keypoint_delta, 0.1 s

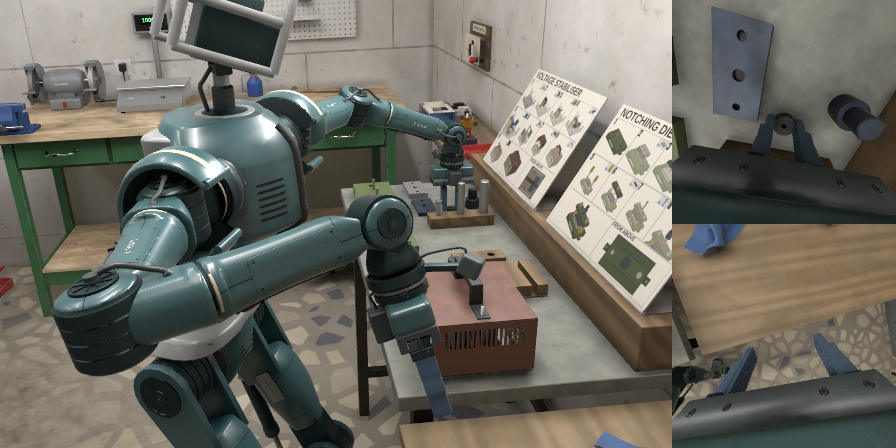R 94 470 621, 28 94 -20, 3 -21 -98, 80. L 291 654 1664, 0 100 -1, 100 0 9, 26. Base. Camera 1524, -2 38 92, 100 4 0

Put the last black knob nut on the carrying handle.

R500500500 L500479500494500499506500501 B500500500
